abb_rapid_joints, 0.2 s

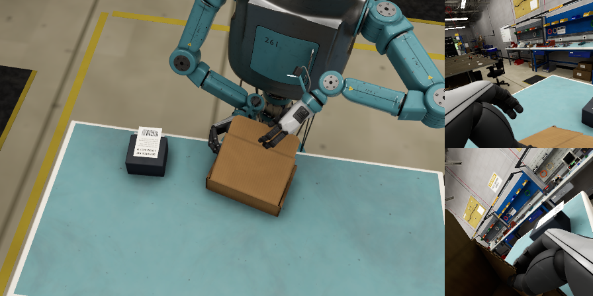R joints 31 19 -96 93 119 105 17, 414 -85 92, 94 35 1, 35 -94 1, 0, tips 14 40 124, 19 53 125, 4 55 125. L joints 91 48 -99 140 25 -62 117, 406 43 257, 12 -55 -83, -99 3 -16, 58, tips 15 -10 125, 21 -84 125, 4 -84 125. Torso joints 374. Base. Camera 1164 132 1365, -51 -15 -85, -36 93 5
T_ROB_R: MoveAbsJ [31.1,19.1,-96.2,93.3,119.3,104.9,17.2], vmax, fine, tool0;
T_ROB_R: g_MoveTo 0.0;
T_ROB_R: Set_thumb [14.0,40.1,124.4];
T_ROB_R: Set_index [19.4,53.1,125.2];
T_ROB_R: Set_middle [4.2,54.8,125.1];
T_ROB_L: MoveAbsJ [90.7,47.7,-99.0,140.5,25.5,-62.0,117.3], vmax, fine, tool0;
T_ROB_L: g_MoveTo 58.3;
T_ROB_L: Set_thumb [14.6,-10.5,124.6];
T_ROB_L: Set_index [21.2,-83.5,125.2];
T_ROB_L: Set_middle [3.9,-83.9,125.0];
Set_torso [374.2];
Set_base [0.0,0.0,0.0];

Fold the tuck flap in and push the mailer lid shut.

T_ROB_R: MoveAbsJ [31.2,19.3,-96.3,93.5,120.1,104.0,17.2], vmax, fine, tool0;
T_ROB_R: Set_thumb [20.9,64.1,114.4];
T_ROB_R: Set_index [20.3,39.8,119.6];
T_ROB_R: Set_middle [4.4,48.2,122.2];
T_ROB_L: MoveAbsJ [90.6,47.9,-99.0,140.3,25.4,-61.7,117.2], vmax, fine, tool0;
T_ROB_L: g_MoveTo 58.6;
T_ROB_L: Set_thumb [14.7,-10.2,124.6];
T_ROB_L: Set_index [21.1,-83.0,125.1];
T_ROB_L: Set_middle [3.9,-84.1,125.0];
Set_base [-0.1,-0.1,0.0];
